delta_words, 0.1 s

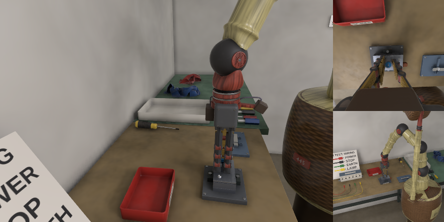R 137 341 477, 0 100 0, 22 0 98, 24. Camera 412, -2 36 93, 100 4 0

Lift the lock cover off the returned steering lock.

R right 0 close 24
